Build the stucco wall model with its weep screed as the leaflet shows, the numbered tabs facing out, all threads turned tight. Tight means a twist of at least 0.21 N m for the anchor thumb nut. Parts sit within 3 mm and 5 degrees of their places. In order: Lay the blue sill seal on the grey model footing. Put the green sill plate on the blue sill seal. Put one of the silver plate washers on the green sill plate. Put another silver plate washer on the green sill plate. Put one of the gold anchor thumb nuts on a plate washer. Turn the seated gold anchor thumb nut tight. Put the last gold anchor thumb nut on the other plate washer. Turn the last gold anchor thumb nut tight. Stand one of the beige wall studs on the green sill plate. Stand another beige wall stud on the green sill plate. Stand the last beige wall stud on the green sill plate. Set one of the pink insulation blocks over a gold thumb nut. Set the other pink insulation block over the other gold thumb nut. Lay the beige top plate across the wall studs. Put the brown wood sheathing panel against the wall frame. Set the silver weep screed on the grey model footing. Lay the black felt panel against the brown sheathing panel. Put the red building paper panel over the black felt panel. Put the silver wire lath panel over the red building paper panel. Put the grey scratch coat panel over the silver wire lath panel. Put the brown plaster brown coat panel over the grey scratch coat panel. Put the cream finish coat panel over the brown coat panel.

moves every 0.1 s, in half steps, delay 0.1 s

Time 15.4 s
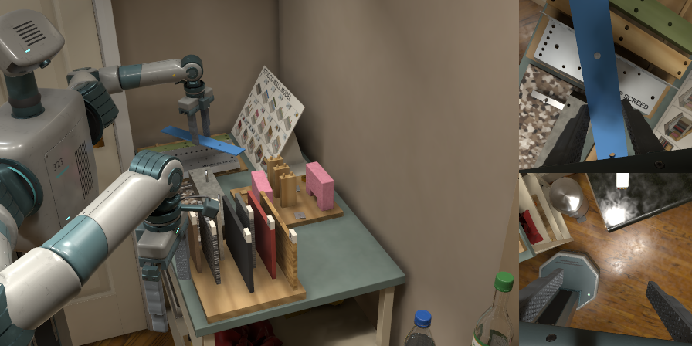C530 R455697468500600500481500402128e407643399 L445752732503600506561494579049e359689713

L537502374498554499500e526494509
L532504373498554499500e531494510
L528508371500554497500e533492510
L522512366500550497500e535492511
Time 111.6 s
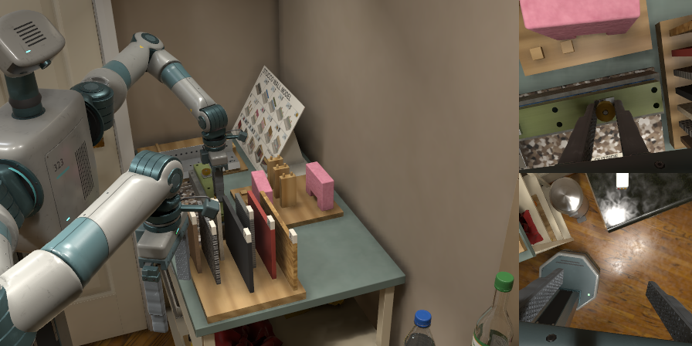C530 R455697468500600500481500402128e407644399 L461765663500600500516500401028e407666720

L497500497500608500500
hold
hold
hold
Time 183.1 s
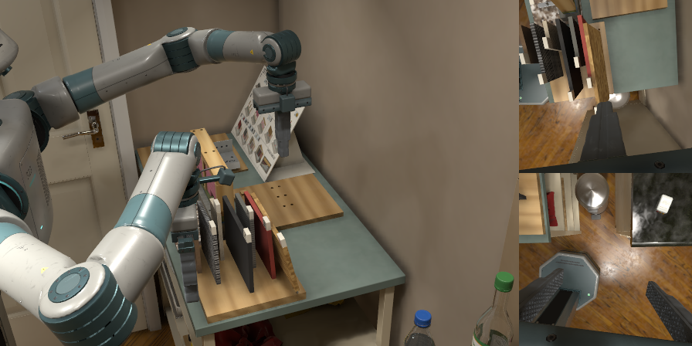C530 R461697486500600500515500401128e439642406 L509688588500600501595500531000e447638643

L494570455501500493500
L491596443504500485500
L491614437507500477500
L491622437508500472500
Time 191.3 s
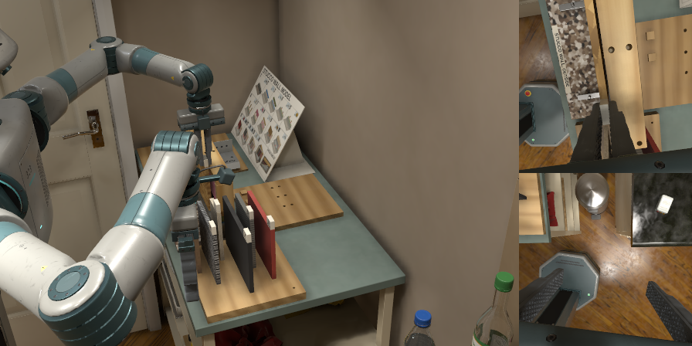C530 R461697487500600500515500401128e439642406 L453733659500600500595500531011e382663705

L498498499
hold
hold
L498498499500500500511
hold
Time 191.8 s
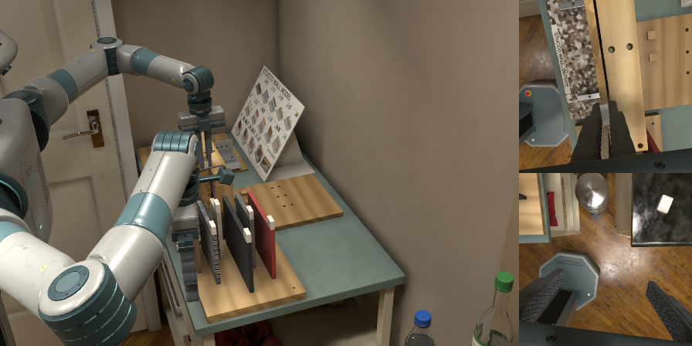C530 R461697487500600500515500401128e439642406 L454734659500600500595500531017e382663705

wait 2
L497490500
L497474500
L496460502
L496452505
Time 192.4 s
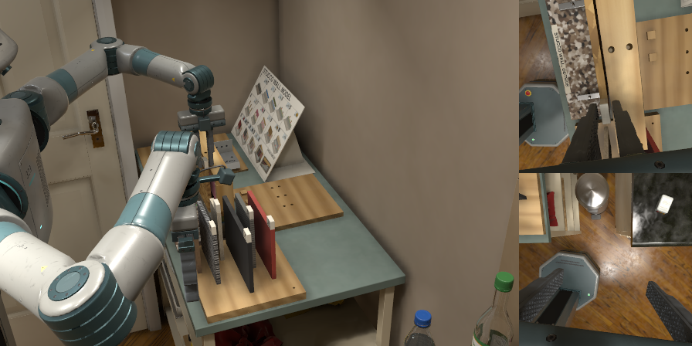C530 R461697487500600500515500401128e439642406 L454733659500600500595500531022e382663705

L491454523500496500500
L480460554500492500500
L472466586500482500497
L462470609500470500500
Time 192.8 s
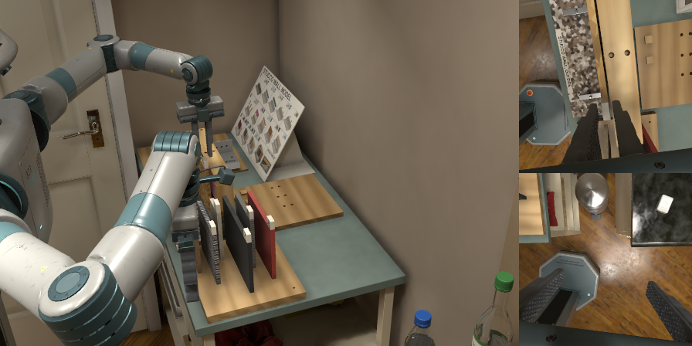C530 R461697487500600500515500401128e439642406 L452726663500600500594500533022e377661706

L457474621500458500500
L457476621500450500500
L459480620502446501500
L460482615502446501500
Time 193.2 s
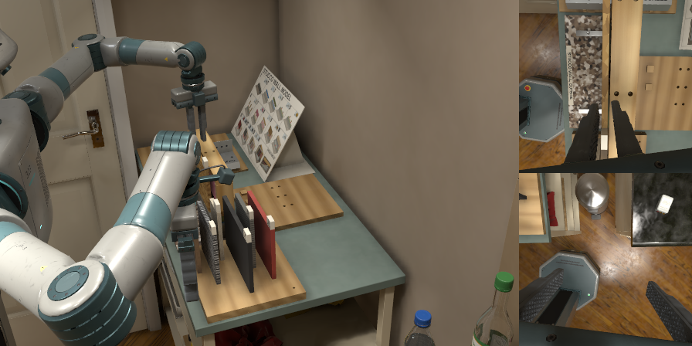C530 R461697487500600500515500401128e439642406 L447722679500600499587500549019e367661708

L460488615502446501500
L461492617502446501500
L463498618503444500500
L466502618501444498500
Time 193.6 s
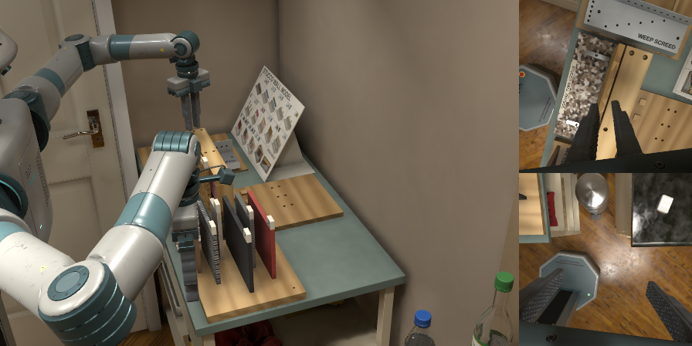C530 R461697487500600500515500401128e439642406 L442721697500600499570501572019e358661709

L468512617501444498500
L474520617501446498500
L478530615502446501500
L482536614502446501500
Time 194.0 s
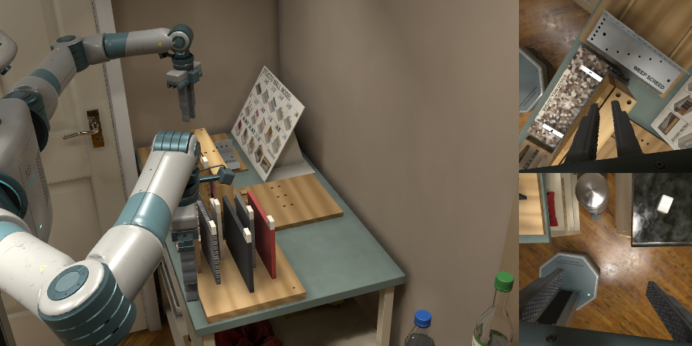C530 R461697487500600500515500401128e439642406 L437722715500600499546501589019e352662709

L484542612503446500500
L485548610503446500500
Re502500501 L484554605503446500500e523502498
L484564599503444500500
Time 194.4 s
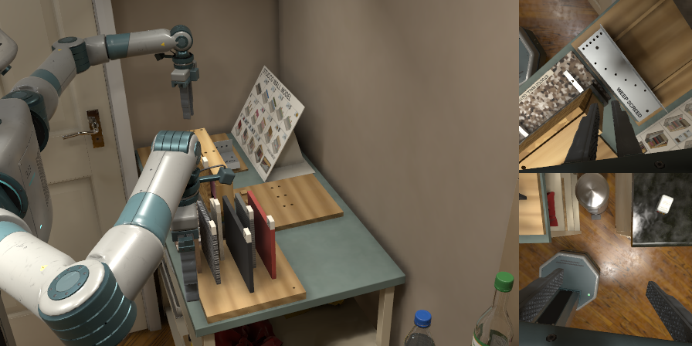C530 R461697487500600500515500401128e439642406 L435728733500600499518501598019e353663709

L486576588503444500500
L488592573503446500500
L492610556503452500500
L493626539503460500500
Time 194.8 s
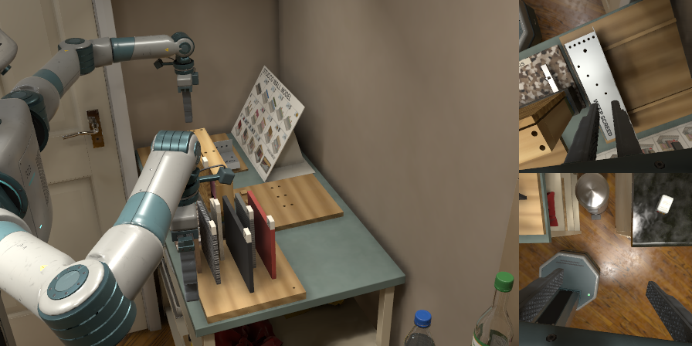C530 R461697487500600500515500401128e439642406 L433740747500600499489501599019e357664709

L495622525503470500500
L497602510501482498500
L497568503
L497536497
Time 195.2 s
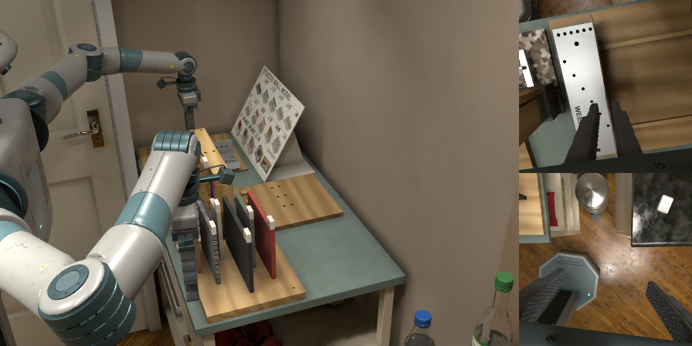C530 R461697487500600500515500401128e439642406 L432759753499600499471500596019e363669709

L497514497
hold
hold
hold
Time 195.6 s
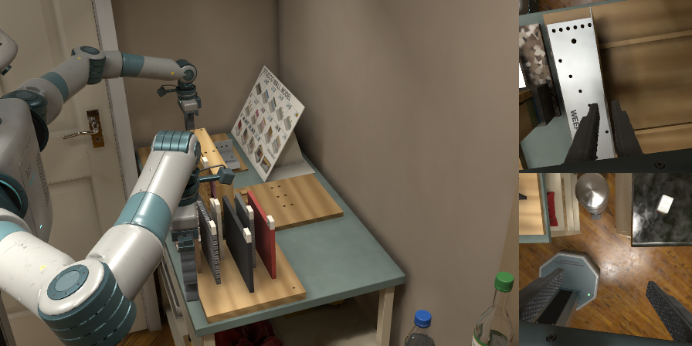C530 R461697487500600500515500401128e439642406 L432764753500600500469500595019e363671708

hold
hold
hold
L498494496
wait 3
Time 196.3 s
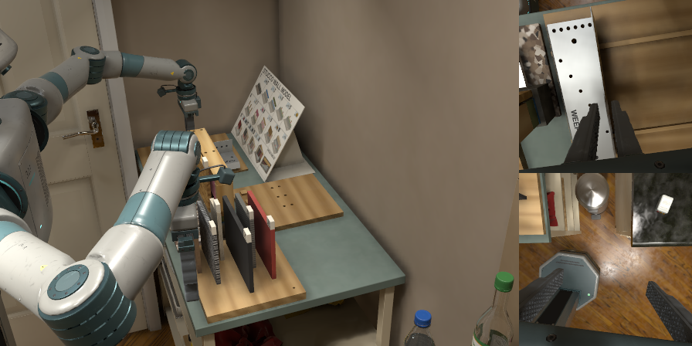C530 R461697487500600500515500401128e439642406 L432763753500600500469500595019e363671708

hold
L498510499
L500524500
L498538499502500501500
L498540499
L500530497
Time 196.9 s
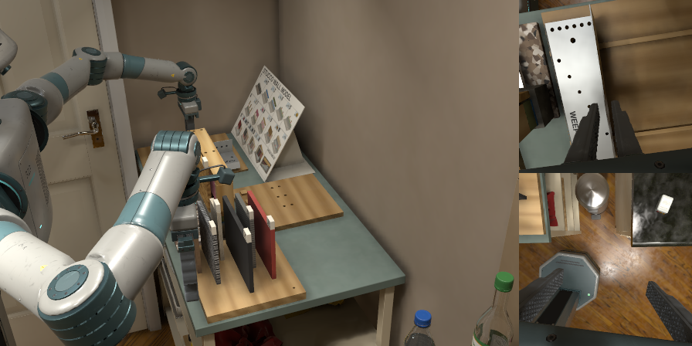C530 R461697487500600500515500401128e439642406 L432766753500600500469500595019e364672708

hold
L498504499
hold
hold
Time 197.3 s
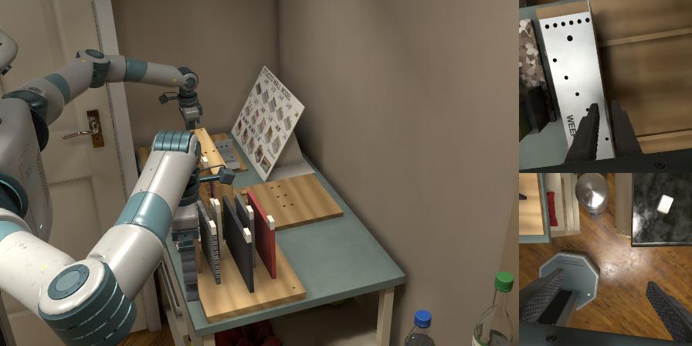C530 R461697487500600500515500401128e439642406 L432770753499600500469500595019e366673708

L497498497500500500480
hold
hold
hold
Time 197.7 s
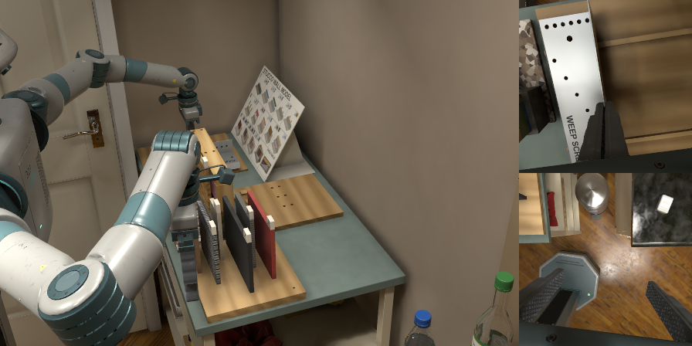C530 R461697487500600500515500401128e439642406 L432771753499600500469500595001e366673708

L500494497
L500480497
L500460497
L497424497
L497388497
L497356495500504497500
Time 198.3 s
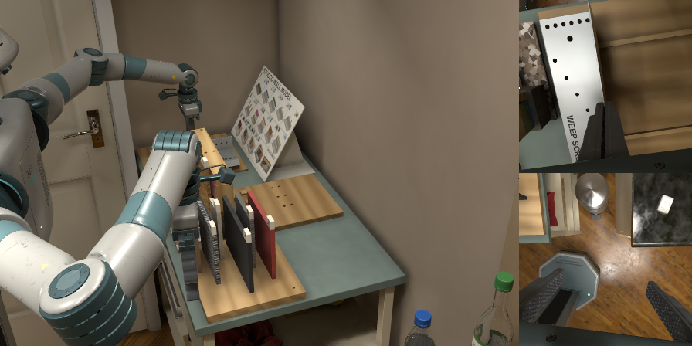C530 R461697487500600500515500401128e439642406 L432765753499600501469499595001e365672708

L494344495501508496500
L491340495500518494500
L488342495501528493500
L485342496502538491500
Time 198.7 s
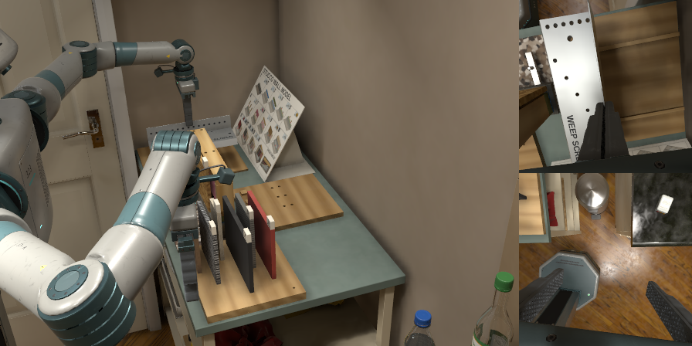C530 R461697487500600500515500401128e439642405 L431743753500600501475499597001e358666709

L480344493503546490500
L472346487503550490500
L461354478503550490500
L447372460505548491500
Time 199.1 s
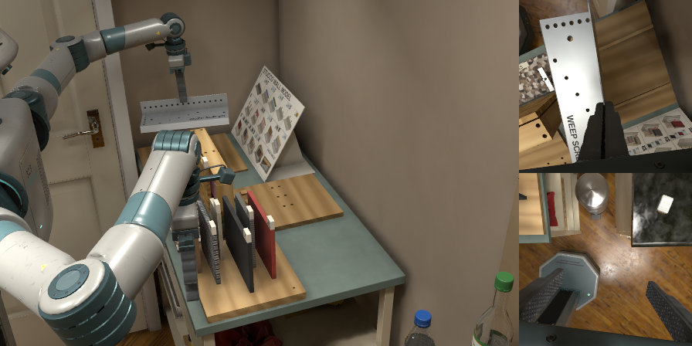C530 R461697487500600500515500401128e439642406 L429720752505600503499497600001e351662709

L436398443505548491500
L431434415506548492500e401510492
Re505504504 L434466389506548492500e398522487
L445498370506550492500
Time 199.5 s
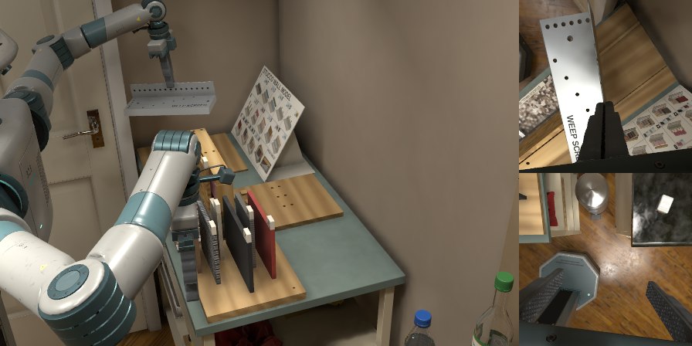C530 R461697487500600500515500401128e439642406 L420705744510599505524493597001e339661709

L459520360506550492500
L470538356507552495500
L477550357507552495500
L482562361507552495500
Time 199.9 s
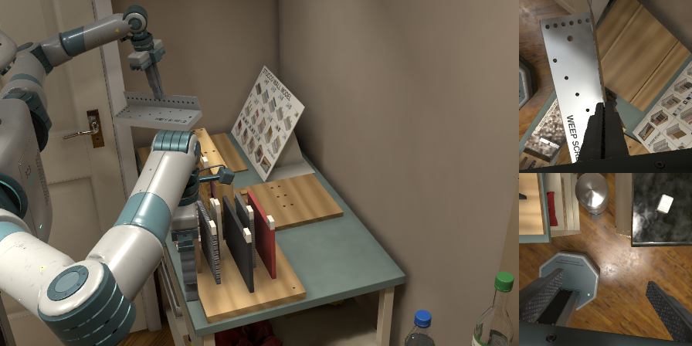C530 R461697487500600500515500401128e439643406 L413709724515599507548486586001e324665706

L488574369507550495500e453516484
L499590381510550495500
L513602393510550495500
L532610407510552498500
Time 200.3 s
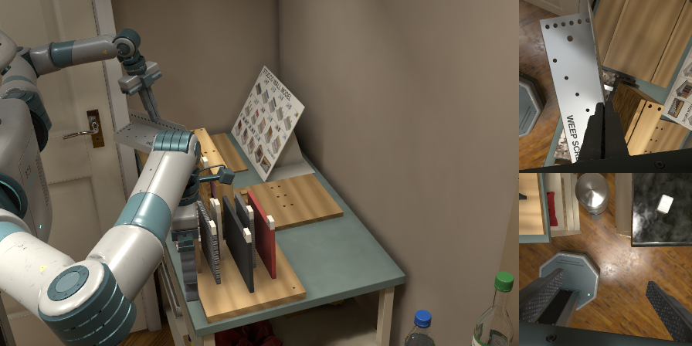C530 R461697487500600500515500401128e439643406 L412720706520598509569480569001e315668703

L552612418508552499500
L571606426509550502500
L585602431509548502500
L595594431507540504500
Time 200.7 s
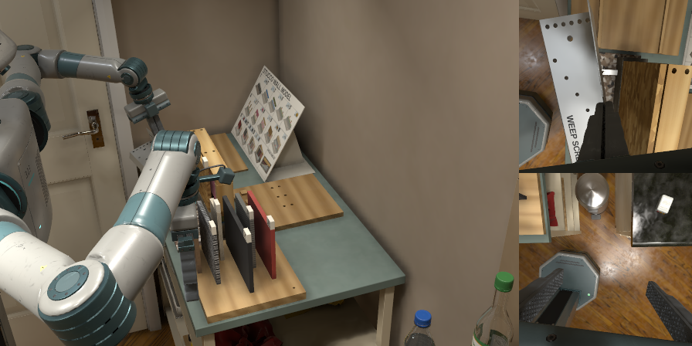C530 R461697487500600500515500401128e439643406 L420738694523597509585475547001e319666705

L597588433505532504500
L587572440503522503500
L570558452
L544546467
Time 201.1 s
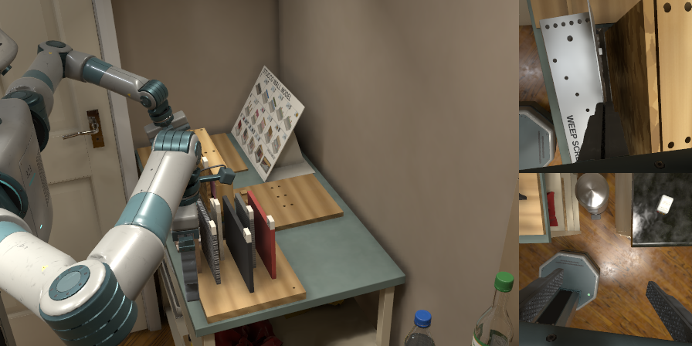C530 R461697487500600500515500401128e439643406 L435752685524597508592475531001e339665709

L522536480
L506524490
hold
hold
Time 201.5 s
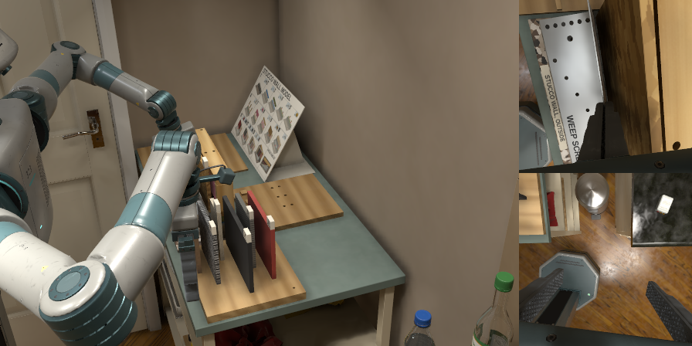C530 R461697487500600500515500401128e439643406 L439758682524597508592475530001e348666709

L497496497
hold
hold
L498500499499500502500
L501506498
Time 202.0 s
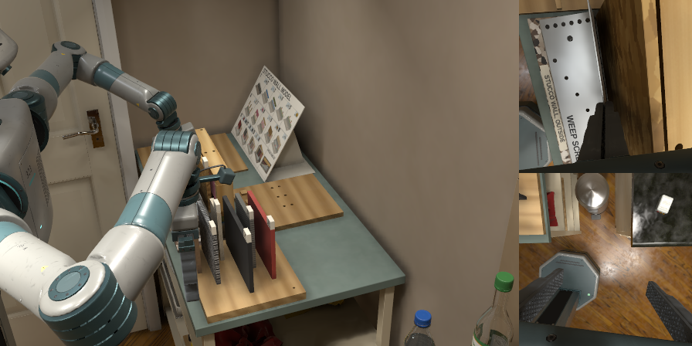C530 R461697487500600500515500401128e439643406 L439758682524597508592475530001e349667709

L501514498
L500518497500500503500
L498516499
L498510499500500503500
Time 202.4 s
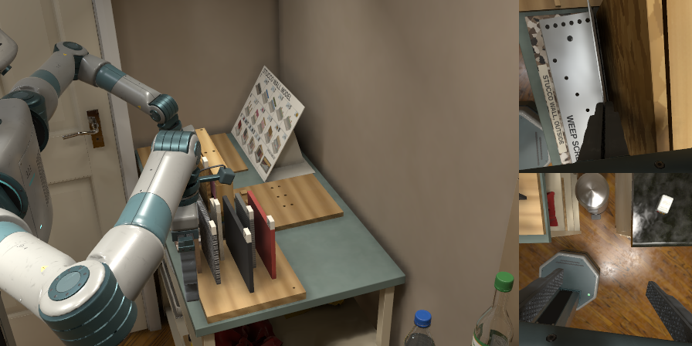C530 R461697487500600500515500401128e439643406 L440761682523597507592476530001e350667709

hold
hold
hold
hold
hold
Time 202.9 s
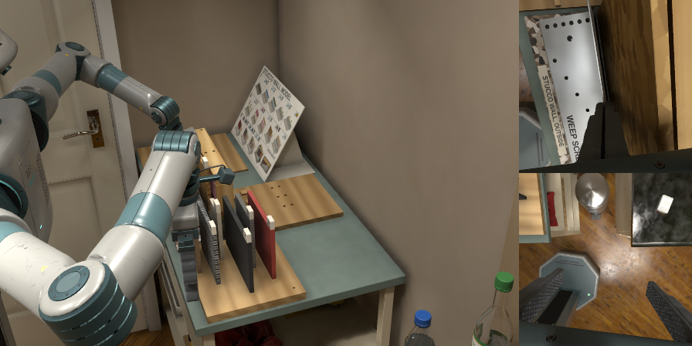C530 R461697487500600500515500401128e439643406 L440763682522597508593477530001e352667709

L497496497
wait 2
L495500496500500500510
L495500496500500500507
hold
L493500496
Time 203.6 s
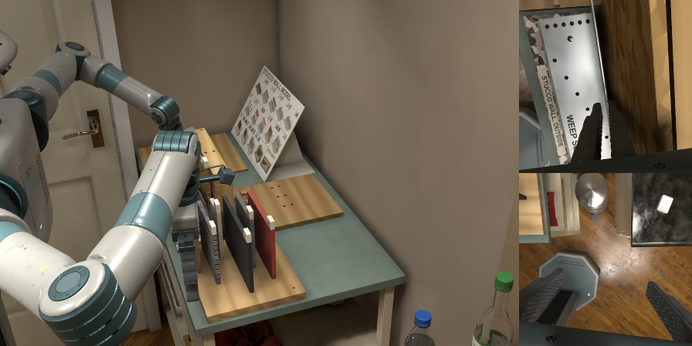C530 R461697487500600500515500401128e439643406 L440762682523597508592476530008e352667709

L490498497
L490492497
L488484495
L490478497
L493476496
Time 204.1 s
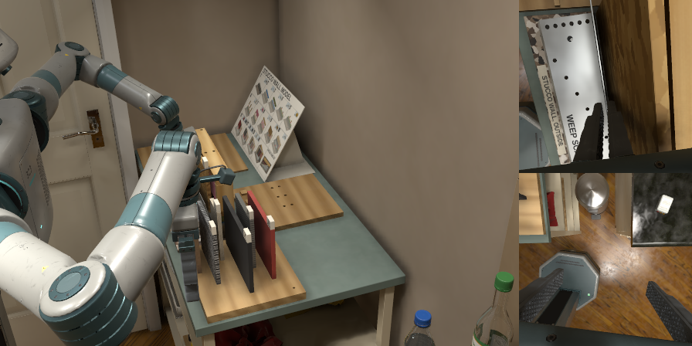C530 R461697487500600500515500401128e439643406 L440762682523597508592476530007e351667709

L494476498
L497476495
L498474487
L500466466
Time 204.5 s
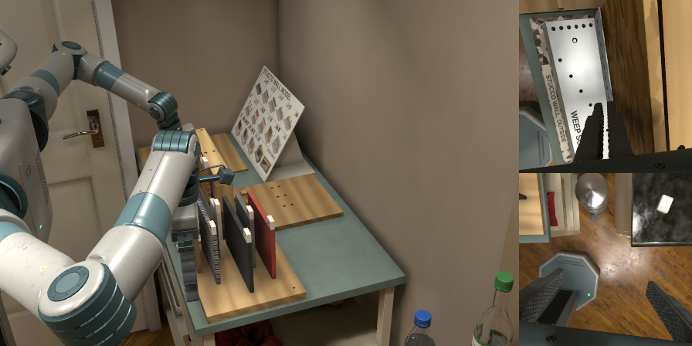C530 R461697487500600500515500401128e439643406 L439758682522597508592477530007e350667709

L502456439
L504442409e550488500
L505434386499500502519e569484499
L505428373499500504500e590480495
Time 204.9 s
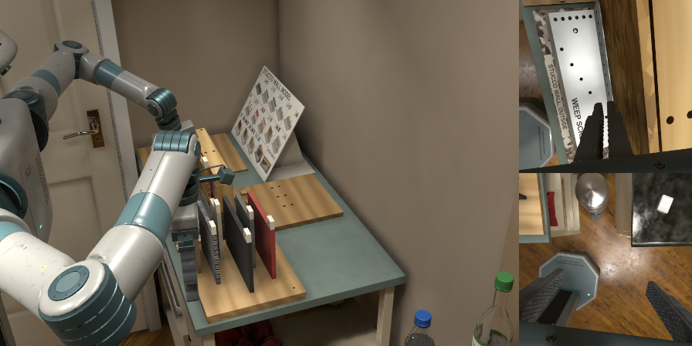C530 R461697487500600500515500401128e439643406 L439753675522597507592477530007e352666709

L506426369498500506500e604476489
L508426367498500509500e623472481
L511428367497500510500e635464473
L516432367495500512500e643460464
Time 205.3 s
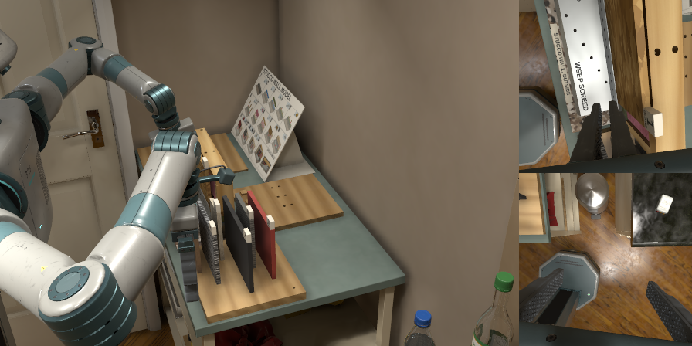C530 R461697487500600500515500401128e439643406 L441742655520598507593479530026e366663708

L522436366495500512500
L530442366495500512500
L537446364495500512500
L546454363495502512500
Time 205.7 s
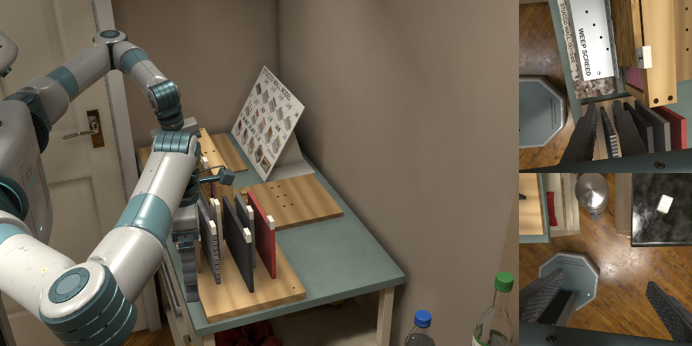C530 R461697487500600500515500401128e439643406 L444732635514599505594485531026e388657702

L553462364495502512500e653460407
L563472367495502512500
L572482372495500512500
L581494377495500512500
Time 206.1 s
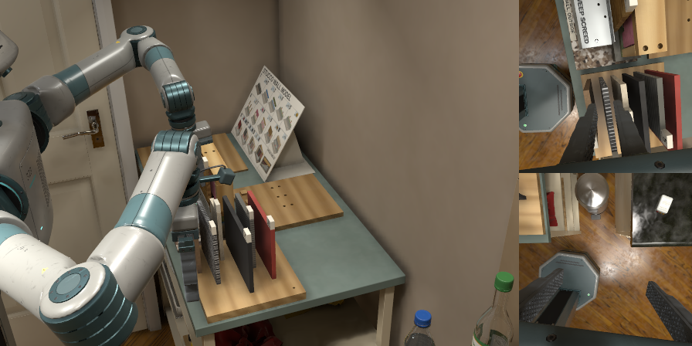C530 R461697487500600500515500401128e439643406 L452726614508600503595492531026e412650689

L587502382497500510500
L592506386496500507500
L595510389496500505500e595510389
L599512393e586510387
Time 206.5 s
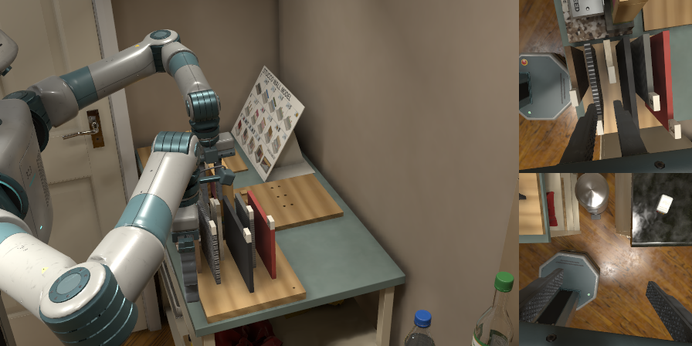C530 R461697487500600500515500401128e439643406 L465725596501600501595499531026e430650672

L597514399497500500500
L584514417
L566514435
L541518461
